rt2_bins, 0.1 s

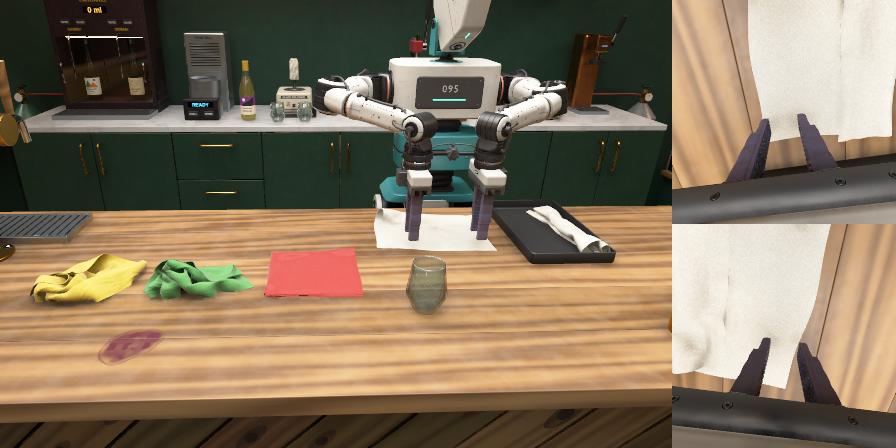R 558 -174 959, -2 0 -100, 100 -1 -2, 39. L 561 -7 959, -2 0 -100, -100 0 2, 39. Base. Camera 1650 -411 1463, -91 4 -40, 4 100 1

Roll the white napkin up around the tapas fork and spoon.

0 128 126 125 128 126 128 178 130 127 125 126 126 128 177 128 128 128
